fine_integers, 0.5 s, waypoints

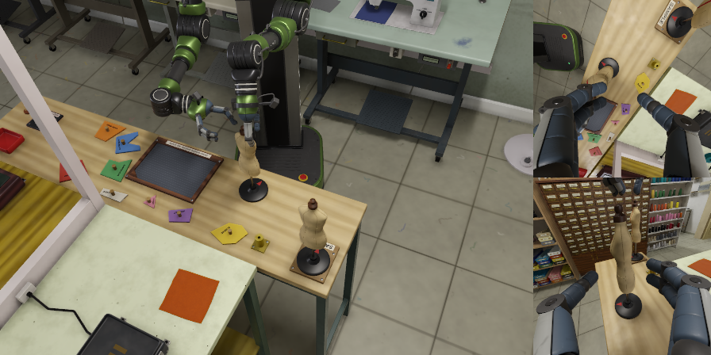R 620 -104 240, 65 74 -17, 75 -66 0, 67, tips 0 -43 146, 12 41 146, -12 41 146. L 755 11 351, 0 1 -100, 100 -1 0, 42, tips 0 30 145, 12 -29 146, -12 -29 147. Base. Camera 1709 183 1338, -62 -10 -78, -5 100 -8
61953,-10424,23986,-18773,-8507,-15813,6674,0,-4261,14579,1152,4110,14649,-1151,4136,14632,75539,1110,35103,-22315,-22021,-79,4209,0,3012,14524,1152,-2908,14643,-1151,-2904,14663,0,0,0

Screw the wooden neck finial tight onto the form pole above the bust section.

61558,-10841,23880,-18765,-8509,-15797,6644,0,-4254,14585,1151,4141,14649,-1152,4173,14634,75615,1130,35048,-22315,-22025,-71,4238,0,2951,14560,1152,-2888,14646,-1152,-2915,14656,1,-7,-3
